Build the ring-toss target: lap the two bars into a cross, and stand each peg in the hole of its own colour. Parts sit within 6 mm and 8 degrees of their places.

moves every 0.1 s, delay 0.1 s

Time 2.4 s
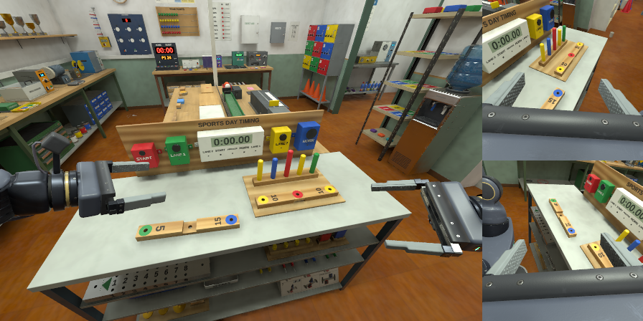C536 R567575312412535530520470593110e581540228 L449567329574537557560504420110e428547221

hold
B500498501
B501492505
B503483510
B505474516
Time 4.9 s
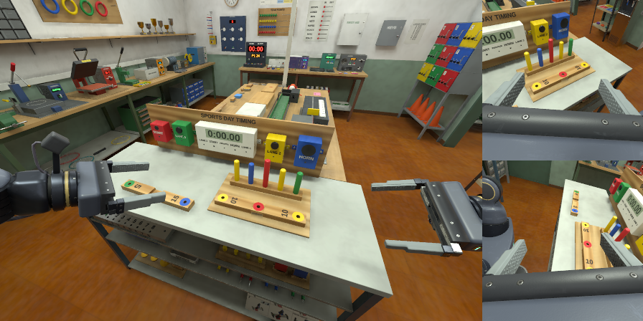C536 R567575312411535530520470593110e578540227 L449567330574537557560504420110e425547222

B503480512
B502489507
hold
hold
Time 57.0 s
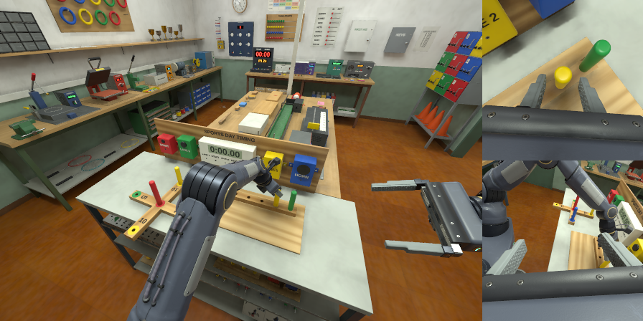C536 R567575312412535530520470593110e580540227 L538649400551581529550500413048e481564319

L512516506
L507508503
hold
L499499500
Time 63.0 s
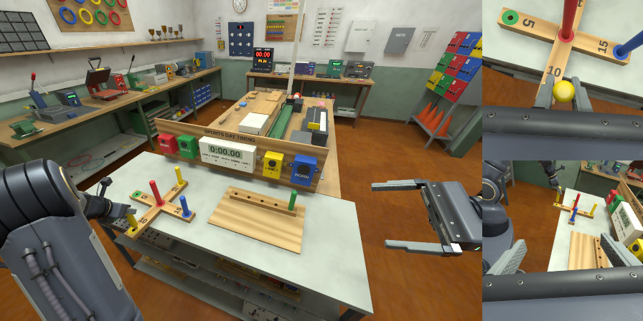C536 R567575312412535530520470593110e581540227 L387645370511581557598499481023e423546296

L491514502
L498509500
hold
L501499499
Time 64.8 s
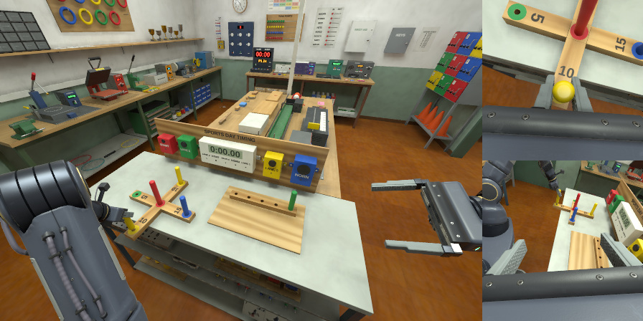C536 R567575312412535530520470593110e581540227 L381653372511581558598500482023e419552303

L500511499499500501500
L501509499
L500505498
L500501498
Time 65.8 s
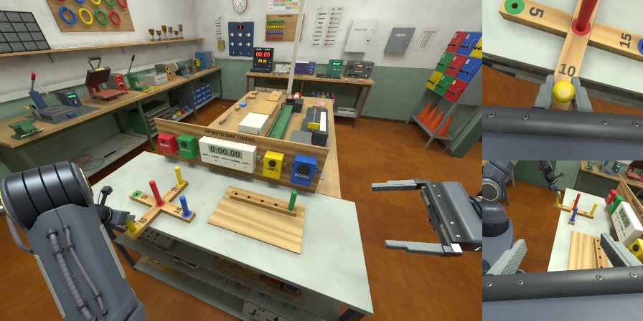C536 R567575312412535530520470593110e581540227 L381658372511581557598500482026e418554305

hold
hold
hold
hold
L500483495
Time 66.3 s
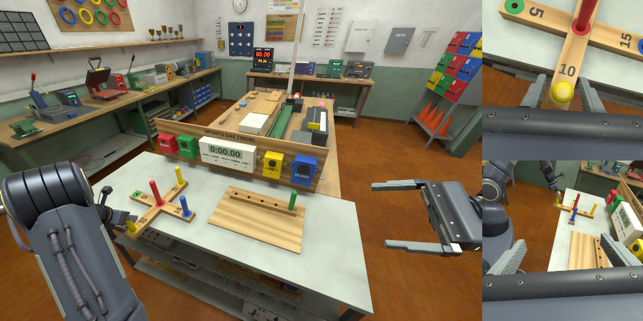C536 R567575312412535530520470593110e581540227 L381658372511581557598500482047e418554305

L500467493
L504453497500501500500
L511451506500503499500
L519456520500505500500
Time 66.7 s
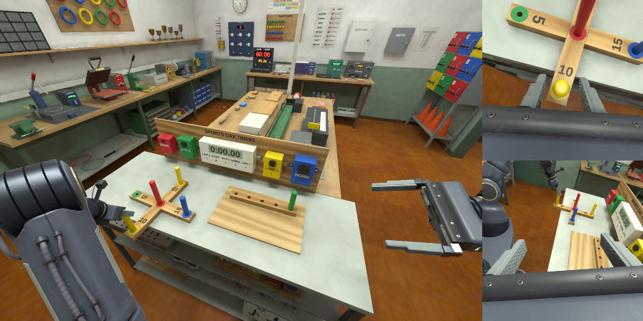C536 R567575312412535530520470593110e581540227 L382646371511581557598500481047e422548299

L526462531500507500500
L532469535500508500500e515498507
L536471535501508499500e515500509
L539474531501508499500e515500508
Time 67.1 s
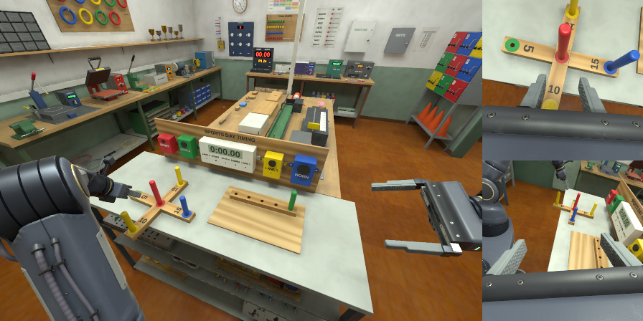C536 R567575312412535530520470593110e581540227 L392630382516581556596500472047e427545297

L542477528501508500500
L547480525501509500500
L550484523501509500500
L552488519500508500500
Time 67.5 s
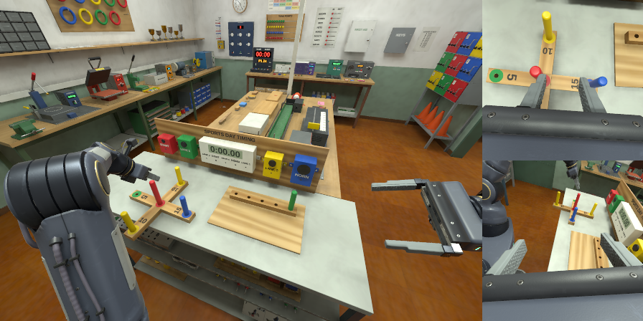C536 R567575312412535530520470593110e581540227 L409620395523581554592500461047e433545300

L555491516500508499500
L556495511501508499500
L557498509501508500500
L558500506501508500500
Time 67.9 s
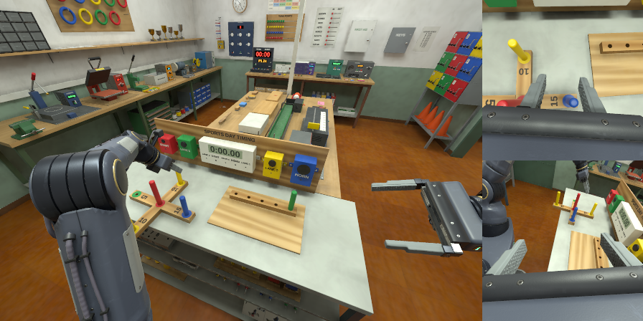C536 R567575312412535530520470593110e581540227 L432617402530581551587499451047e440545302

L558501505501508500500
L556503503500507499500
L556504502500508499500
L557506500500508499500
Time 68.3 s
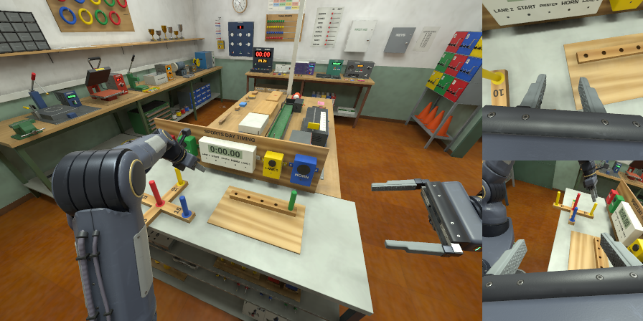C536 R567575312412535530520470593110e581540227 L456618404535580548581500441047e447544303

L557508498501508500500
L557510496501508500500
L555511494501507500500
L556513492500508499500
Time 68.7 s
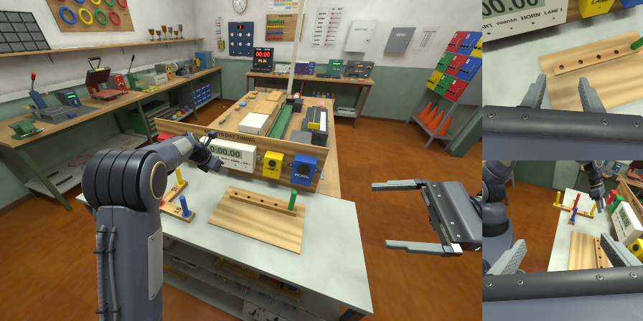C536 R567575312412535530520470593110e581540227 L479621404541580544574500432047e454546305

L554514491500508499500
L553515490501508499500
L553515489501507500500
L552515489500507500500
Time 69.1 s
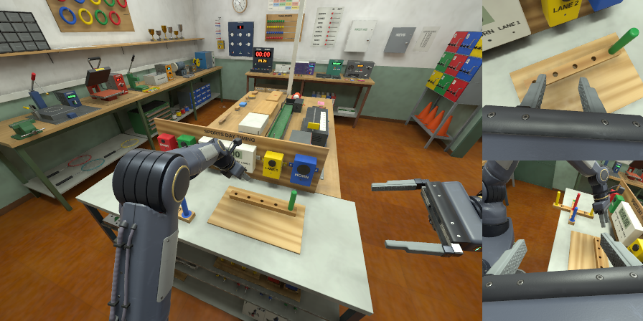C536 R567575312412535530520470593110e581540227 L503627401546579540565500424047e463548307

L553516489500508500500
L552516489501508499500e527512506
L552516488501507499500e528513505
L552516488500507499500
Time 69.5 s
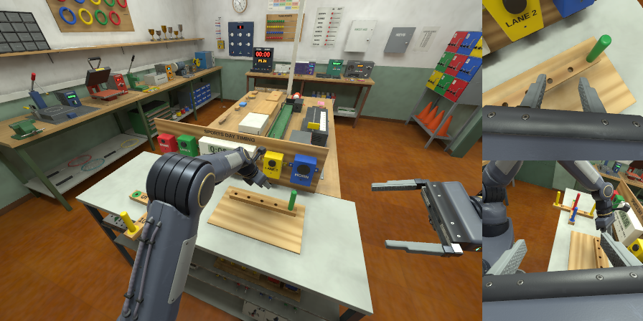C536 R567575312412535530520470593110e581540227 L526634396550579535557500418047e473552310

L551515489500507499500
L543513490501506500500
L531509492501505500500
L517505495
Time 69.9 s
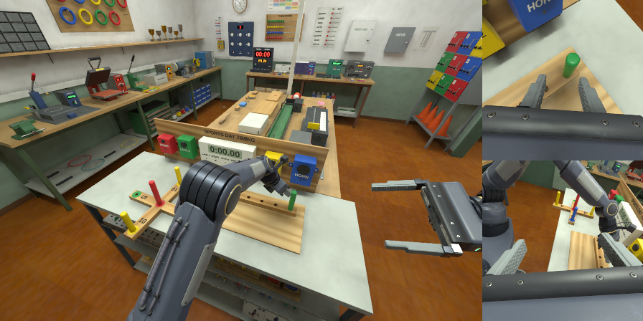C536 R567575312412535530520470593110e580540227 L546641392553579530549500413047e484559312

hold
hold
hold
hold
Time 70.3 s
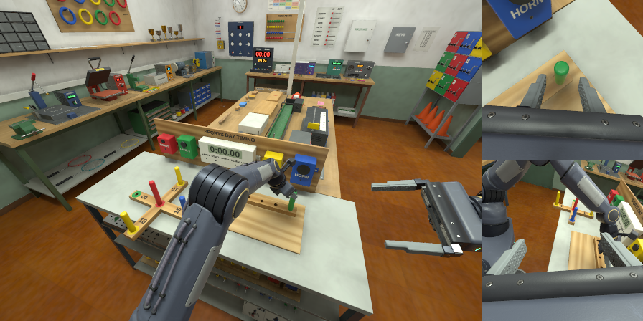C536 R567575312412535530520470593110e580540227 L551643391554579529546500411047e486561312

hold
L498498500
L497498500
hold
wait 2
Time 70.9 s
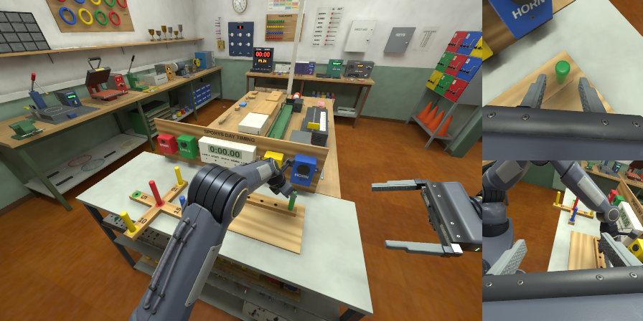C536 R567575312412535530520470593110e580540227 L550642391554579529547500411047e486560312

L505508502
L511518505
L515524508
L515523509
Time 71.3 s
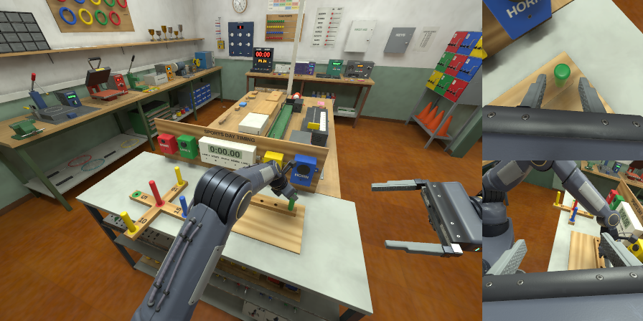C536 R567575312412535530520470593110e580540227 L554647393554579529546500411047e488563314

L514519508
L511515505
L506508503
hold
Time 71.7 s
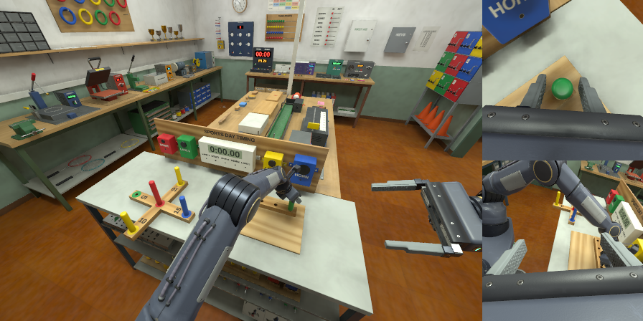C536 R567575312412535530520470593110e580540227 L559655396554579529546500411047e493572318

hold
L498499499500500499460
L499499499500500499460
L499499499500500500460
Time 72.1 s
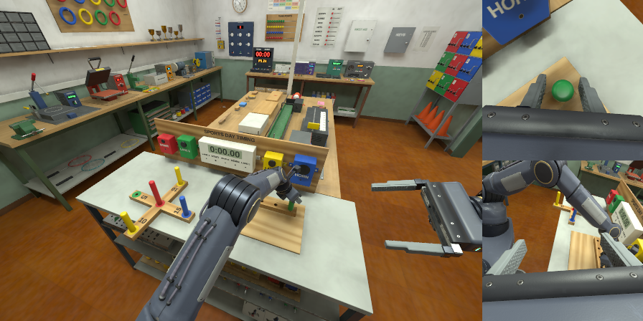C536 R567575312412535530520470593110e580540227 L559656396555579529547500411047e493573319

hold
hold
L499499499500500500465
hold
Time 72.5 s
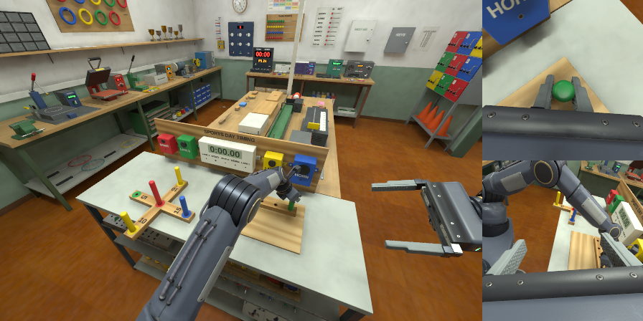C536 R567575312412535530520470593110e580540227 L560655396554579529546500411024e493573319

hold
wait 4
L498483499
L496467500
L484461502500497500500
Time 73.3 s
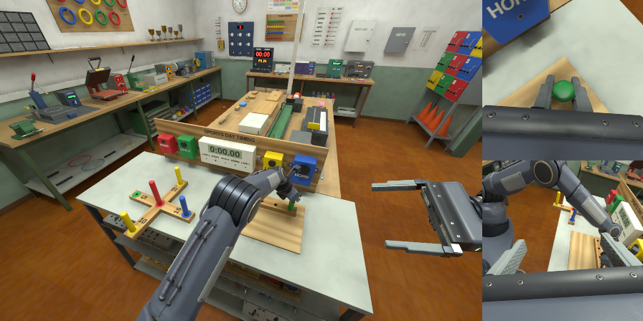C536 R567575312412535530520470593110e580540227 L560654396554579528547500411024e493572318

L470468505500493500500
L454479509500490500500
L446491511500489500500
L442497512500488500500
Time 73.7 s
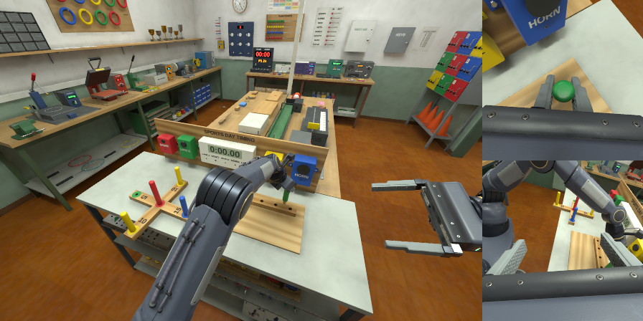C536 R567575312411535530520470593110e580540227 L552641398553579532552500415024e488563314

L442498511500488500500
L442498510500488500500
L441498511500488500500
L443498511500488500500
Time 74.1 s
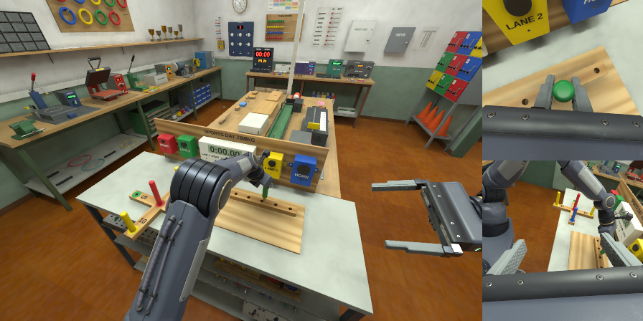C536 R567575312411535530520470593110e580540227 L525640404545579542568500426024e477557313

L442498511500488500500
L440498511500488500500
L441497510500488500500
L443498510500488500500
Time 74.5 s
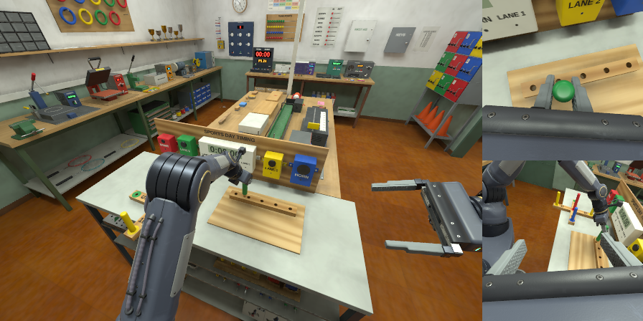C536 R567575312411535530520470593110e580540227 L501639409538579549579500439024e468553313

L443498510500488500500
L440498511500487500500
L441497511500487500500
L443497510500488501500
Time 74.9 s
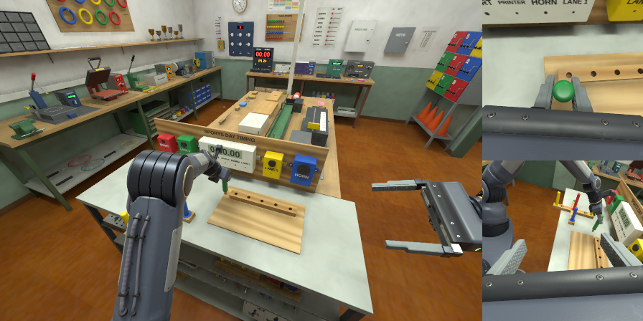C536 R567575312412535530520470593110e581540227 L477639413529579554589499454024e461552314

L443497510500488501500
L442498510500488500500
L442498510500488500500
L442498509500488500500
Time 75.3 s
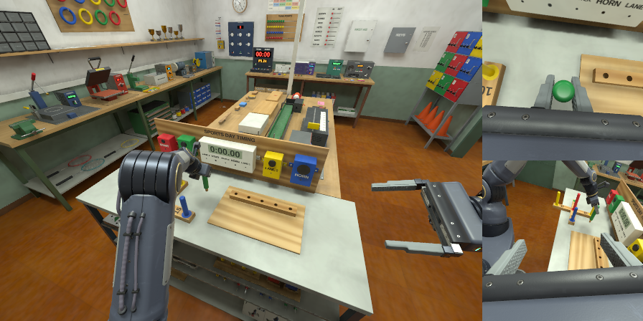C536 R567575312412535530520470593110e581540227 L453638418518579558595500470024e455554316

L442498509500488500500
L442498507501488500500
L441499505501488500500
L440500503500487500500
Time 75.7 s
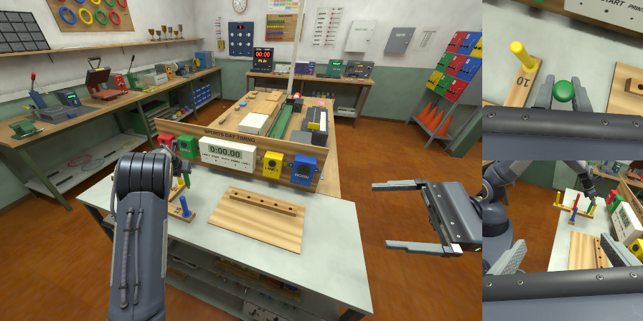C536 R567575312412535530520470593110e581540227 L429638422508579561599499487024e449557320

L442502501500487500500
L442503498500488501500
L441504494500488501500e485513509
L443505491501488500500e485513508
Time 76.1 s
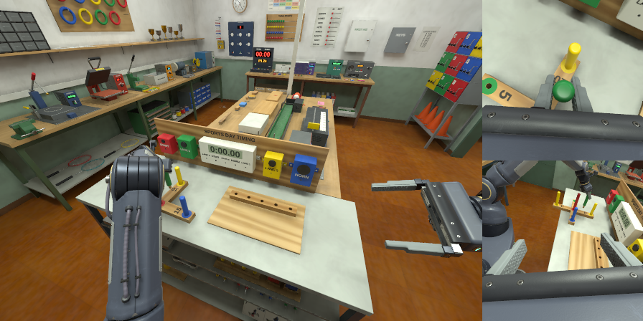C536 R567575312412535530520470593110e581540227 L404638423497579561600500505024e442562324

L446506490501488500500e484513507
L454505490500490500500
L466504491500492500500
L482502494
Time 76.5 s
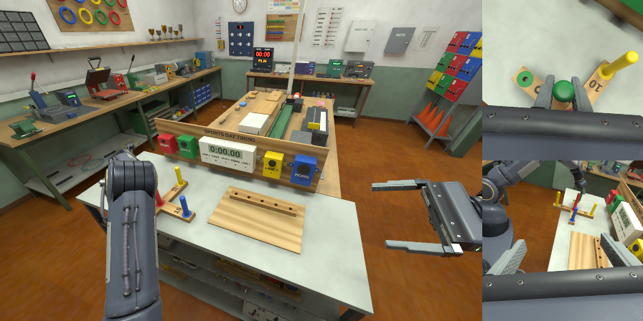C536 R567575312412535530520470593110e581540227 L382641419487579560598499521024e436567327

hold
hold
hold
hold
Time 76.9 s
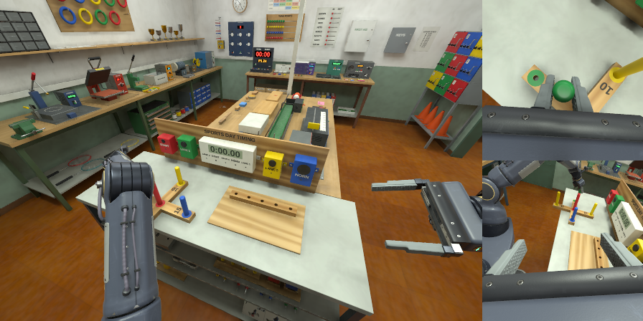C536 R567575312412535530520470593110e581540227 L377642418485579560597499525024e434568327

hold
L501499498
L502499498
hold
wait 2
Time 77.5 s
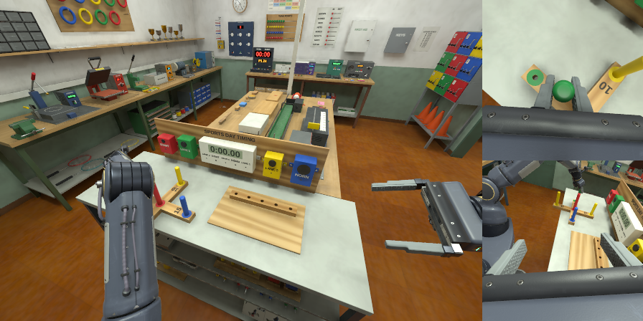C536 R567575312412535530520470593110e581540227 L378642418485579560597499525024e434568327

L484502505
L468505511
L455509514
L457510514
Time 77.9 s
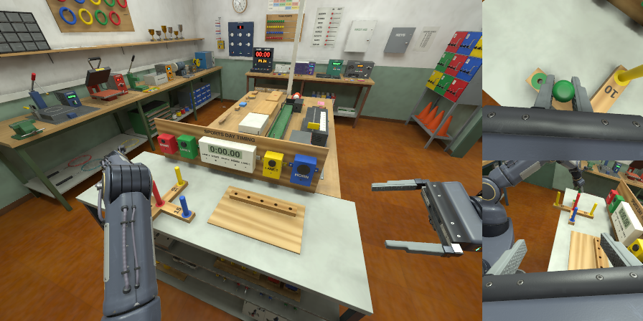C536 R567575312412535530520470593110e581540227 L371643421485579559597500525024e429573330

L468514509
L485516504
L496510501
L500503500
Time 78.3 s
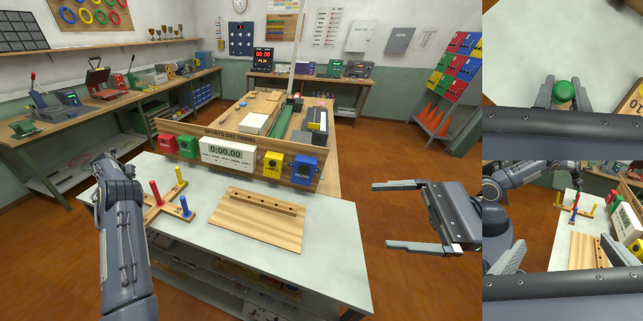C536 R567575312412535530520470593110e581540227 L359649425485579559597499525024e419587333

hold
hold
L501500498
L501501497
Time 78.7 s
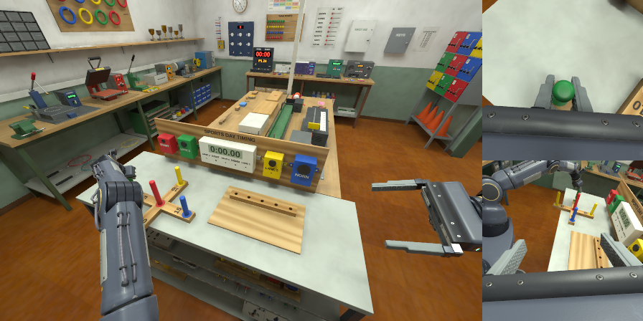C536 R567575312412535530520470593110e581540227 L358650425485579560597499525024e419588333

L501505497
L500509498
L500515499
L500516499
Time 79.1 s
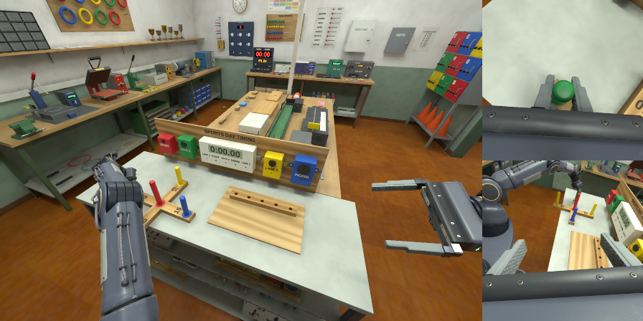C536 R567575312412535530520470593110e581540227 L359653425485579560597499525024e419588333

L500510499
L501503498
hold
L501499499
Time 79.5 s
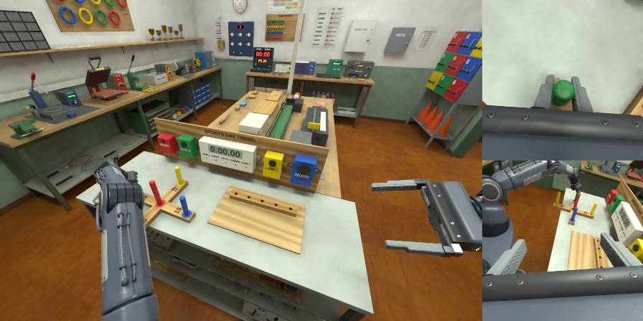C536 R567575312412535530520470593110e581540227 L359657424485579560597499525024e418590333

hold
L500499499
L500499499500499500524
hold
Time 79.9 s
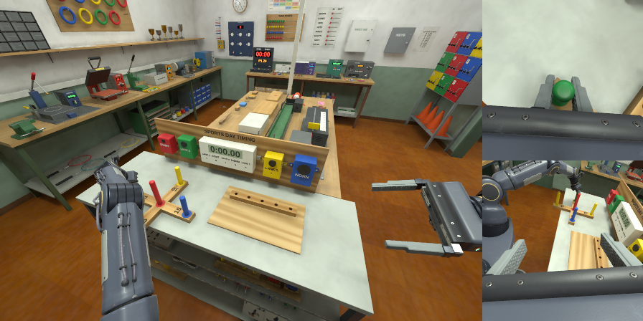C536 R567575312412535530520470593110e581540227 L359658425485579560597499525024e418590334

L501498499
hold
hold
hold
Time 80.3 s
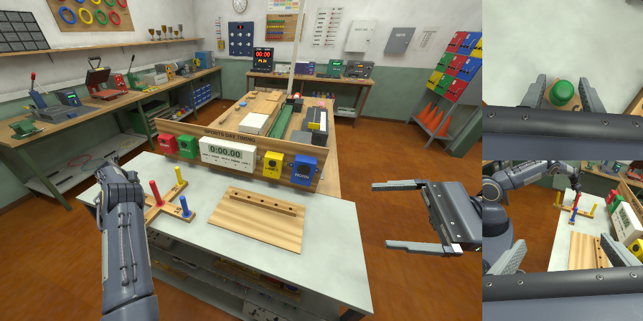C536 R567575312412535530520470593110e581540227 L359657425484579560597499526048e419590334

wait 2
L503490489
L506480478
L508468469
L509464466
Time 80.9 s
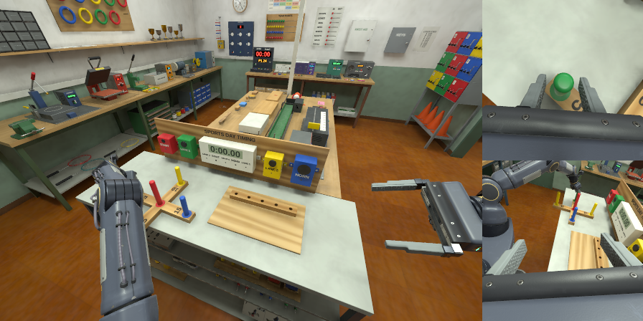C536 R567575312412535530520470593110e581540226 L360654420484579560597499526048e420583331

L508460467
L508461469
L507467474
L505477481
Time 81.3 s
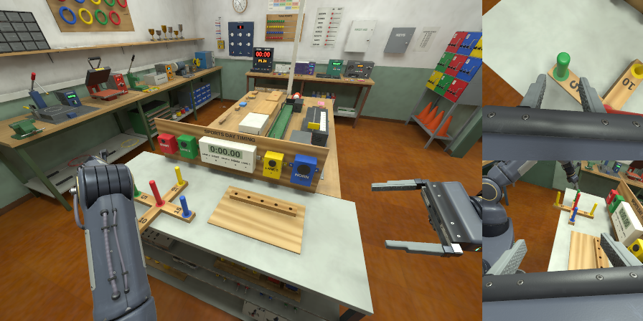C536 R567575312412535530520470593110e581540227 L363639408484579560597500526048e425565321

L502487489
hold
hold
hold
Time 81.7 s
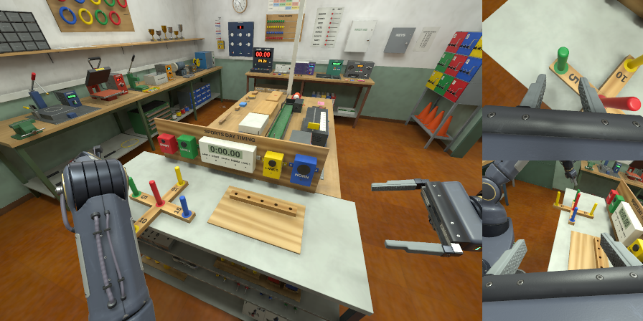C536 R567575312412535530520470593110e581540227 L364633403485579560597500526048e427559317

hold
hold
hold
hold
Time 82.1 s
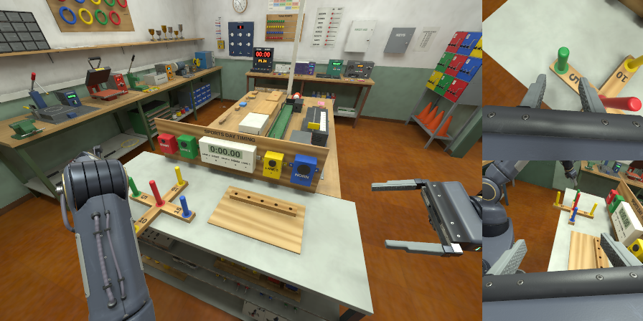C536 R567575312412535530520470593110e581540227 L364633403485579559597500526048e427559317

hold
hold
hold
hold
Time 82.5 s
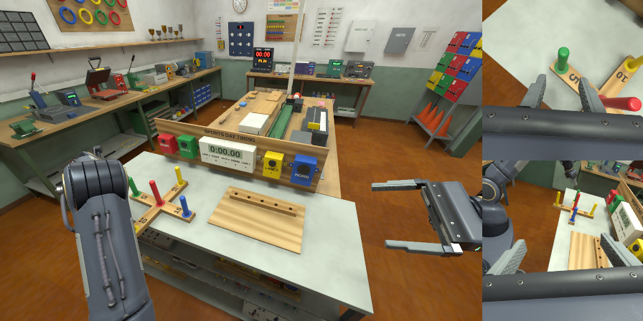C536 R567575312412535530520470593110e581540227 L364633403485579559597500526048e427560317

done
